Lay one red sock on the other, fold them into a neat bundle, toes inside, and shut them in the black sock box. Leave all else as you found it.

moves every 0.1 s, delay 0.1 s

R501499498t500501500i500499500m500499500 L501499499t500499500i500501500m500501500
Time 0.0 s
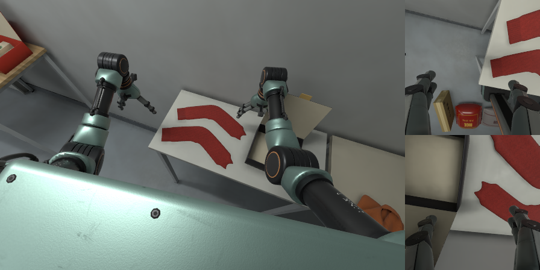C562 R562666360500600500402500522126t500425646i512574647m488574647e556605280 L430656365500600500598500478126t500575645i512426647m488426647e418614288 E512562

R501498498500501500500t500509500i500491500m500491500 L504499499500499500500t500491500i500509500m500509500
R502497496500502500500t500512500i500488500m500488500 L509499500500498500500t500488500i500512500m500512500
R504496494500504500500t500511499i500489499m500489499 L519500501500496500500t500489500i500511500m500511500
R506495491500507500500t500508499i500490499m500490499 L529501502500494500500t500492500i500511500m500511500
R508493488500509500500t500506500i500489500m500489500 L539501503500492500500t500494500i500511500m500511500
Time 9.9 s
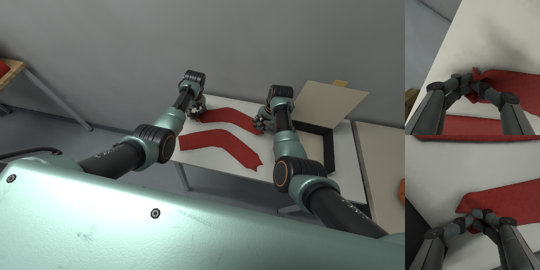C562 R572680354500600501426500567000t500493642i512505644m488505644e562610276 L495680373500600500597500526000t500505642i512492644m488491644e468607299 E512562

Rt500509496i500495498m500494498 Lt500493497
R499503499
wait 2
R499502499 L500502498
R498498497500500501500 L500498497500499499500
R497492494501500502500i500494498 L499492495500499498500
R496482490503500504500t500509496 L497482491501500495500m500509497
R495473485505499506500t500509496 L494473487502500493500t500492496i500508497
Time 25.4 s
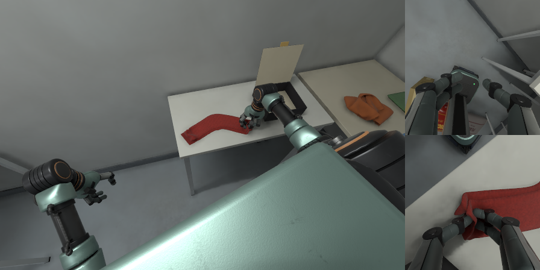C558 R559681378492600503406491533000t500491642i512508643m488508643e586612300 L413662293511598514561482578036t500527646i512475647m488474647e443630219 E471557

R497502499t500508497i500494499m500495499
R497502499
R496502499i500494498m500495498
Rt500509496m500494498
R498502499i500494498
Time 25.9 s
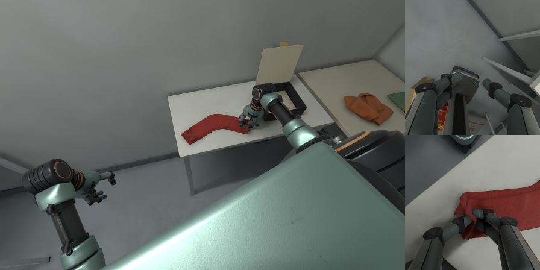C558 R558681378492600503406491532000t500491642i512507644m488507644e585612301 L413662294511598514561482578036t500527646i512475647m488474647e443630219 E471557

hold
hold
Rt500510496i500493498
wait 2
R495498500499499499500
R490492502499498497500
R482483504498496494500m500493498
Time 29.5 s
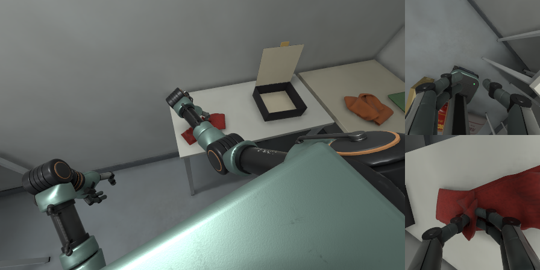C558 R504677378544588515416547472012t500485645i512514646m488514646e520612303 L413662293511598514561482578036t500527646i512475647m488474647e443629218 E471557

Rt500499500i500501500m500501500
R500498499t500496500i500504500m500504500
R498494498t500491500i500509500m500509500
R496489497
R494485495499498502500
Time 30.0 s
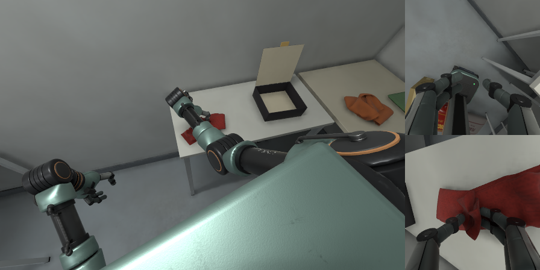C558 R503676378544588515416547472029t500476646i512522647m488522647e520612303 L413662293511598514561482578036t500527646i512475647m488474647e443629218 E471557

R492483494498496503500
R491484492496493506500
R490487490495491508500
R492492490494489509500
R492495490494489510500
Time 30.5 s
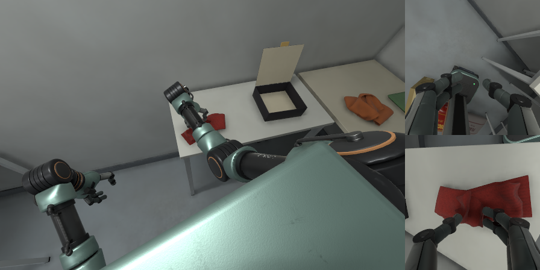C558 R498669375534593514416537460036t500473646i512526647m488526647e520614299 L413662293511598514561482578036t500527646i512475647m488474647e443629219 E471557

R492497490493488511500
R491500488493489511500
R489504487494491510500
R486510484495493509500
R485516485496495508500
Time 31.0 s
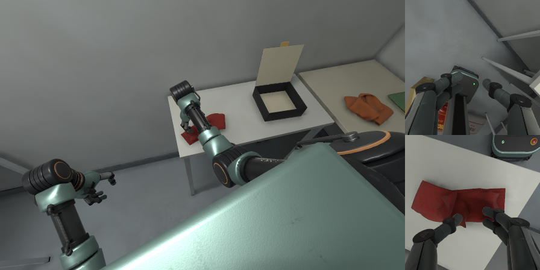C558 R492670369514599508420517442036t500473646i512526647m488526647e524618296 L413662293511598514561482578036t500527646i512475647m488474647e443629219 E471557

R486520486498498506500
R491519490499500503500
R495517494499500502500
R498511498
R500507499
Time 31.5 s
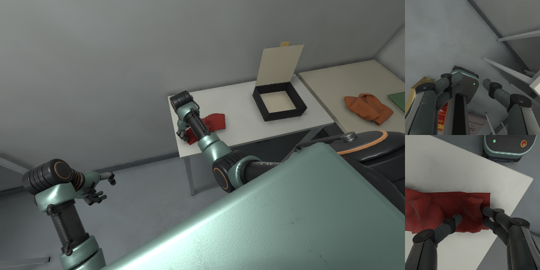C558 R487679364507600505421508439036t500473646i512526647m488526647e524619293 L413662293511598514561482578036t500527646i512475647m488474647e443630219 E471557

hold
R501501499
Ri500501500
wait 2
Rm500501500
R501501499i500502500
R501502499
hold
Rt500501500
R502502500t500506499i500497500m500497500
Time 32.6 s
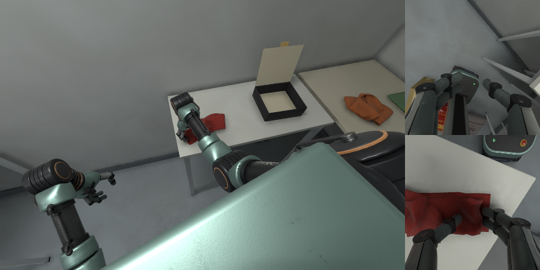C558 R486680365506600505421508439035t500473646i512525646m488525646e524619293 L413662293511598514561482578036t500527646i512475647m488474647e443630219 E471557

R503502501t500512497i500493499m500493499
R504502501t500517494i500488497m500488497
R504502501t500514495i500489497m500489497
R504501501t500510497i500491498m500491498
R503500501t500506499i500494499m500494499
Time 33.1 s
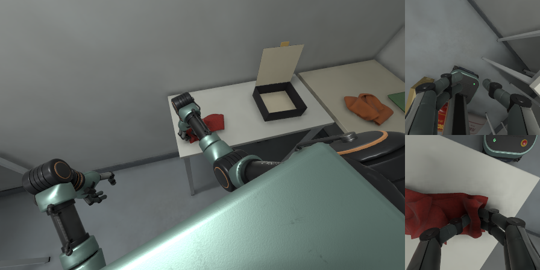C558 R487681365506600505421508439007t500490641i512514643m488514643e525619294 L413662293511598514561482578036t500527646i512475647m488474647e443629219 E471557

R503500501t500505499i500494499m500494499
R503501501t500505499i500495500
R503502502t500506498i500495499m500494499
R503502502i500495499
R504502501t500506498i500494499m500493499
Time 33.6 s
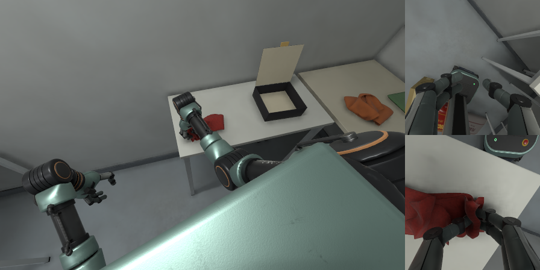C558 R488681366506600505421508439001t500492641i512510643m488511644e525619295 L413662293511598514561482578036t500527646i512475647m488474647e443630219 E471557

R504502501t500507498
R504503501
R504503501t500508497i500493498m500493498
R504503500
R504503500t500508497m500492498
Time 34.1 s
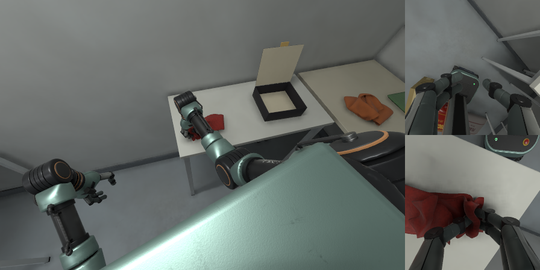C558 R489681367506600505421508439000t500492642i512509644m488510644e526619296 L413662293511598514561482578036t500527646i512475647m488474647e443630219 E471557

hold
Rt500509496
Ri500492498m500492497
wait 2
Rt500510496i500492497
R503498501500500501500m500491497
R506496502499500502500
R510492505498501505500
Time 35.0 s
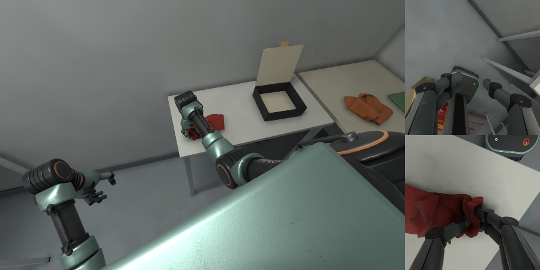C558 R490681368506600505421508439000t500493643i512509645m488509645e527619296 L413662293511598514561482578036t500527646i512475647m488474647e443630219 E471557

R514485508497502509500t500511495
R518478512496503512500i500491497m500491496
R521475515494504514500
R523476517493504515500
R523480516492505515500m500490496
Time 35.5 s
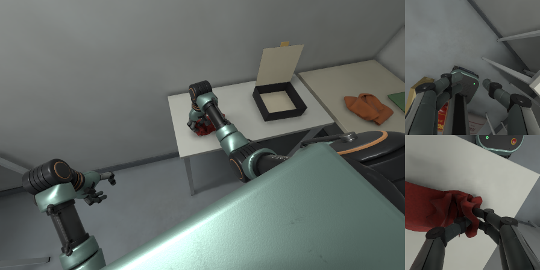C558 R497673372490599499419491442000t500493643i512508645m488509645e538619301 L413662293511598514561482578036t500527646i512475647m488474647e443630219 E471557

R523486515492505514500
R523491514491506514500
R524495513492506515500
R525500511492506515500
R526506509493506514500t500511495
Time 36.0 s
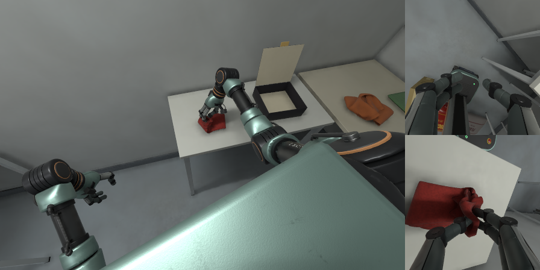C558 R508667380464593488420463453000t500493643i512508645m488509645e555614312 L413662293511598514561482578036t500527646i512475647m488474647e443629218 E471557

R525510509493506514500i500491496
R523512508494505513500
R520512507495504511500
R516511505497503508500
R510509503498502505500
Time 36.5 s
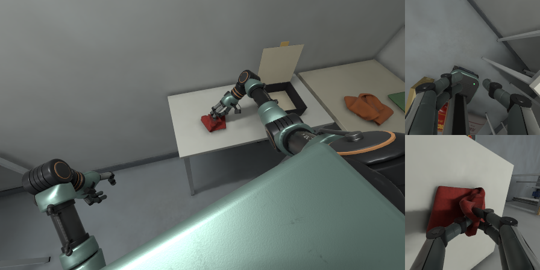C558 R520672385442580482428440466000t500493643i512508645m488509645e563607318 L413662293511598514561482578036t500527646i512475647m488474647e443629218 E471557

R506505501499500503500
hold
hold
hold
hold
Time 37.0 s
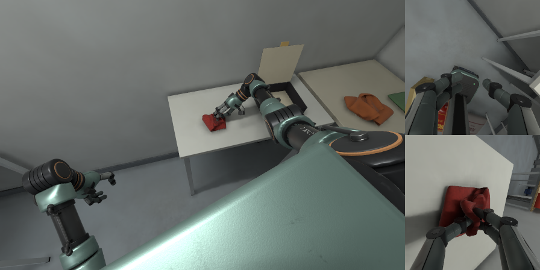C558 R523674386438576481431435468000t500493643i512508645m488509645e562603322 L413662293511598514561482578036t500527646i512475647m488474647e443629218 E471557

hold
R499499498
hold
R499498497
hold
hold
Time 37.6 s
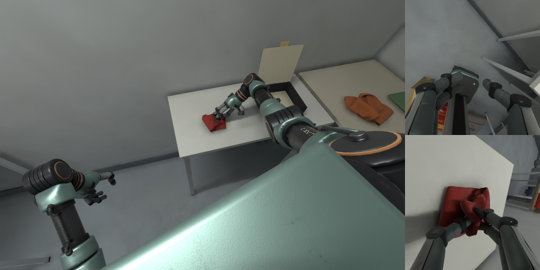C558 R522674385438576481431435468000t500493643i512508645m488509645e562604321 L413662293511598514561482578036t500527646i512475647m488474647e443629218 E471557

R500499499
R500499499t500509496i500492497m500492497
Rt500500499i500500499m500499499
Rt500489502i500509501m500508501
Rt500486502i500511501m500511501
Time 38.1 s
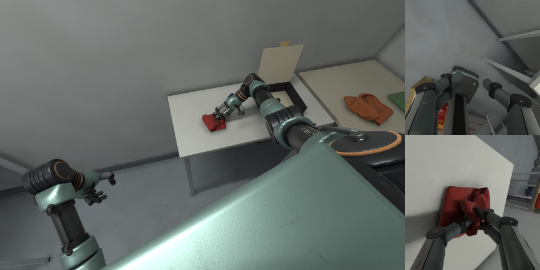C558 R522674386438576481431435468000t500492643i512509645m488510646e562604321 L413662293511598514561482578036t500527646i512475647m488474647e443629218 E471557

Rt500487502i500511501m500511501
Rt500493501i500506501m500506501
Rt500498500i500502500m500502500
hold
R501496499t500492500i500508500m500508500
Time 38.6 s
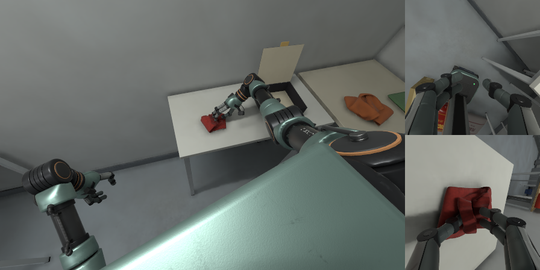C558 R522674386438576481431435468024t500479646i512520647m488520647e562604321 L413662293511598514561482578036t500527646i512475647m488474647e443629218 E471557

R502491499t500489500i500511500m500511500
R502485499501500498500
R501481498503500494500
R497481497506499489500
R492482494508499484500
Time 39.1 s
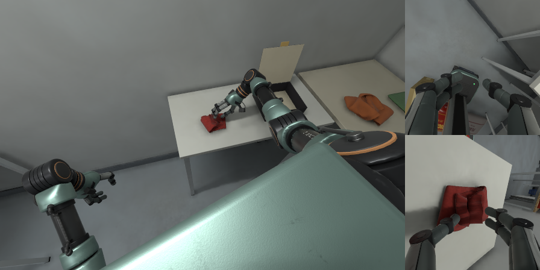C558 R523669386442580483427440466045t500468646i512531647m488531647e565606319 L413662293511598514561482578036t500527646i512475647m488474647e443629218 E471557

R485486492510499479500
R481490492512499476500
R478493492513498474500
R478495491513498473500
R478495491513498473500
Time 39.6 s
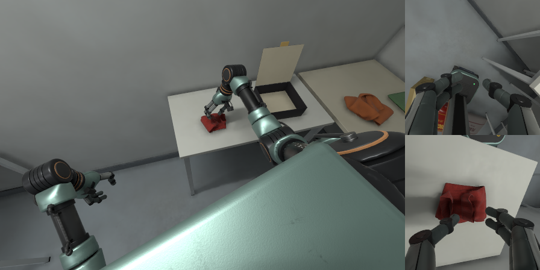C558 R516664383479598500412481457046t500468645i512531647m488531647e559614310 L413662293511598514561482578036t500527646i512475647m488474647e443629219 E471557

R480496491513499473500
R482497492512499476500
R485500493509499480500
R490503495506499486500
R495506497504499492500
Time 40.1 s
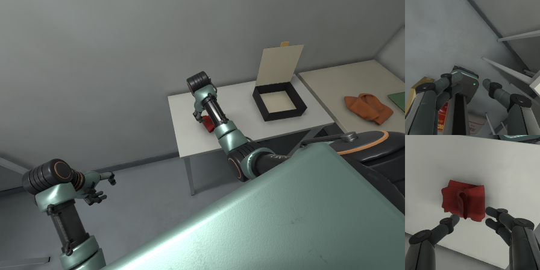C558 R508663380519597518414525456046t500468645i512531647m488531647e535619300 L413662293511598514561482578036t500527646i512475647m488474647e443630219 E471557

R498506498502499496500
hold
hold
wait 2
R501499500
R502499500
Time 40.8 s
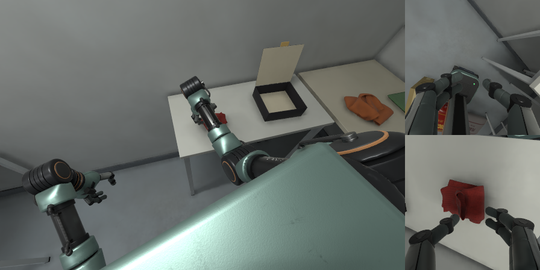C558 R507665380524595521416531455046t500468645i512531647m488531647e531619298 L413662293511598514561482578036t500527646i512475647m488474647e443630219 E471557

R502499500
hold
hold
hold
R503503501
R507507503
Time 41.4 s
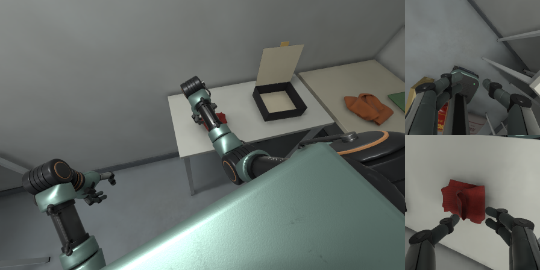C558 R507665380524595521416531455046t500468645i512531647m488531647e531619298 L413662293511598514561482578036t500527646i512475647m488474647e443630219 E471557

R512512506
R516515508
R520514510
R522510511
R524505512
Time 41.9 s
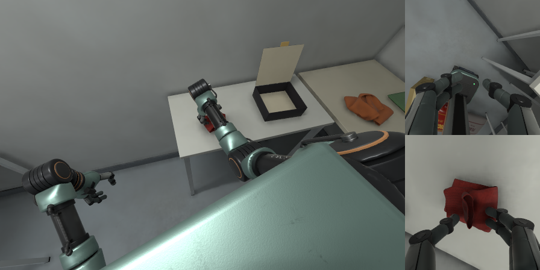C558 R515672384524595521416531455046t500468645i512531647m488531647e536619300 L413662293511598514561482578036t500527646i512475647m488474647e443629218 E471557

R524501513
R524499513
R525498513
R525496513
R524494513
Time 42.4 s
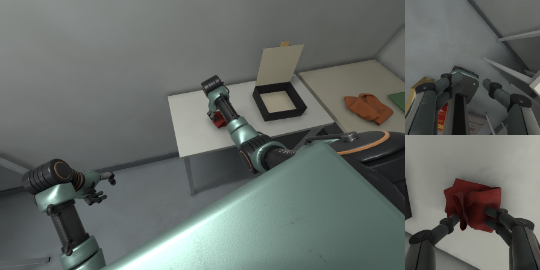C558 R527673391524595521416531455046t500468645i512531647m488531647e544618305 L413662293511598514561482578036t500527646i512475647m488474647e443629219 E471557

R518489510
R511484505
R495482496
R480483487
R466488479
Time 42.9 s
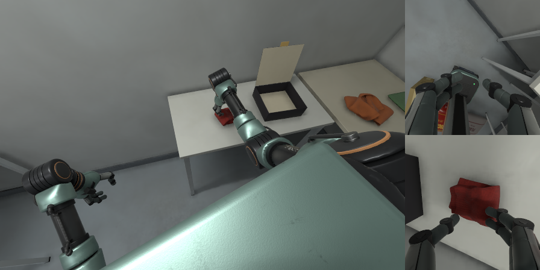C558 R531667394523595521416531455046t500468645i512531647m488531647e549616308 L413662293511598514561482578036t500527646i512475647m488474647e443629218 E471557

R459494474
R458498473
R463499476
R471500481
R481501488
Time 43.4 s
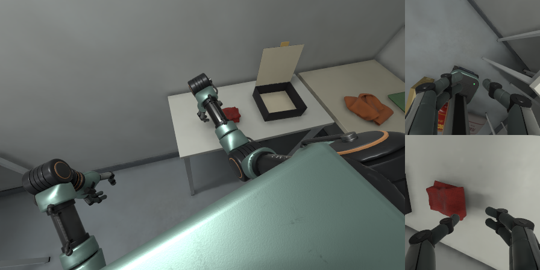C558 R512665382524595521416531455046t500468645i512531647m488531647e536619301 L413662293511598514561482578036t500527646i512475647m488474647e443630219 E471557

R490501493
R495501496
hold
hold
hold
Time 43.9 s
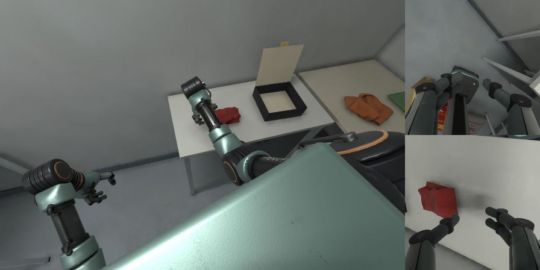C558 R508666380524595521416531455046t500468645i512531647m488531647e531620298 L413662293511598514561482578036t500527646i512475647m488474647e443629219 E471557

R509498504
R518498509
R530498515499500499500
R537499519498500499500
R536502518498500498500
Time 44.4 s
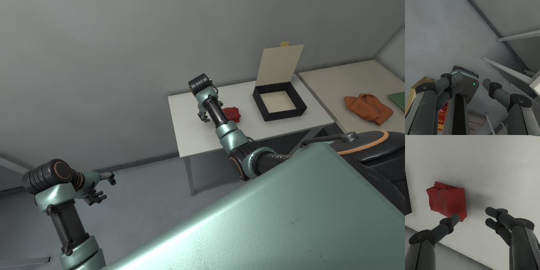C558 R516665384525595520416531455046t500468645i512531647m488531647e536619301 L413662293511598514561482578036t500527646i512475647m488474647e443630219 E471557

R530506515500499498500
R517512508501499497500
R507517503502500496500
R502520500503501495500
R501519500503500496500
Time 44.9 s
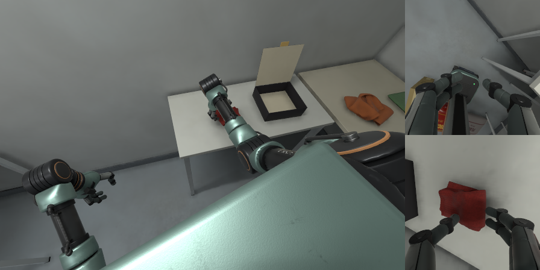C558 R527671390529593520418536455046t500468645i512531647m488531647e542618305 L413662293511598514561482578036t500527646i512475647m488474647e443629218 E471557

R501516499502500497500
R502511499502500497500
R501505499
R500501499
hold
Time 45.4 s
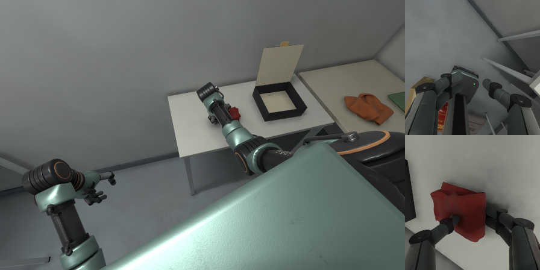C558 R527678390534591523420541456046t500468645i512531647m488531647e540618304 L413662293511598514561482578036t500527646i512475647m488474647e443630218 E471557

R500499499
hold
R500500499
R501501499t500503500i500497500m500497500
R501502499t500507499i500495499m500495499
R502503500t500514497i500490498m500489498
R503502501t500520494i500485497m500484496
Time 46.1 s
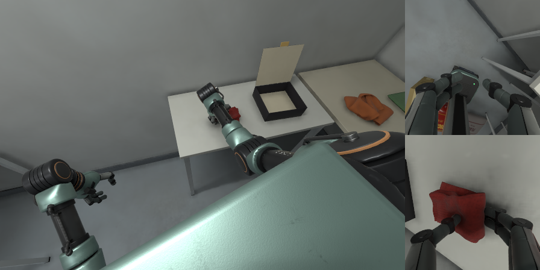C558 R527679390534591523420541456038t500472645i512527646m488528646e540618304 L413662293511598514561482578036t500527646i512475647m488474647e443630219 E471557

R503501501t500518494i500486497m500485496
R503500500t500513495i500488497m500488497
R502501500t500509498i500491498m500491499
R503502500m500493499
Rt500509497i500492498m500493498
